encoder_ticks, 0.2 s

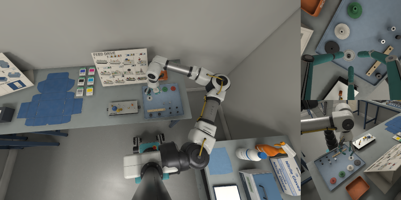R joints 100 37 -93 100 -87 89 61, 507 -78 906, 0 0 -100, -100 -4 0, 39, tips 0 -26 200, 23 13 199, -22 13 200. Torso joints 290. Base. Camera 108 -13 1789, 36 -4 -93, -12 -99 0
3181,2470,989,3188,1062,3060,2738,39,0,-26,200,23,13,199,-22,13,200,290,0,0,2048

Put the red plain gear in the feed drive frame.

3184,2559,981,3168,1060,3063,2617,39,0,-26,200,23,13,199,-22,13,199,291,0,0,2048
